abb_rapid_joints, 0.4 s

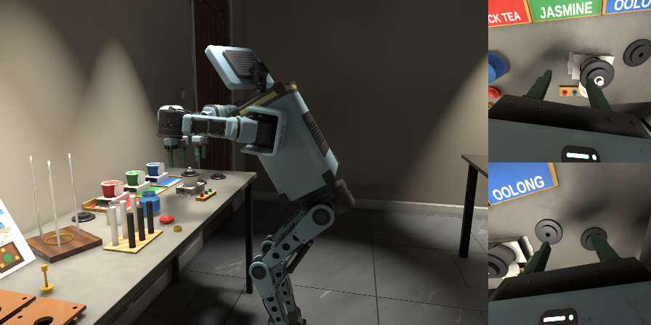R joints 126 38 -98 105 93 -84 66, 501 -167 125, 0 0 -100, 0 -100 0, 77. L joints 129 33 -96 105 97 -87 53, 491 128 157, 0 0 -100, -31 -95 0, 65. Torso joints 365. Base. Camera -301 1683 533, 28 -93 -21, -96 -29 -1
T_ROB_R: MoveAbsJ [125.9,38.4,-98.0,105.2,93.1,-84.4,66.2], vmax, fine, tool0;
T_ROB_R: g_MoveTo 77.0;
T_ROB_L: MoveAbsJ [129.0,33.3,-96.2,105.1,96.8,-86.6,53.4], vmax, fine, tool0;
T_ROB_L: g_MoveTo 65.4;
Set_torso [365.0];
Set_base [0.0,0.0,0.0];

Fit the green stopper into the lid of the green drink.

T_ROB_R: MoveAbsJ [122.2,51.5,-101.2,119.6,86.3,-81.0,68.2], vmax, fine, tool0;
T_ROB_R: g_MoveTo 72.3;
T_ROB_L: MoveAbsJ [128.1,31.9,-97.8,122.3,93.9,-83.2,77.6], vmax, fine, tool0;
T_ROB_L: g_MoveTo 30.2;
Set_base [-0.1,-0.1,0.0];
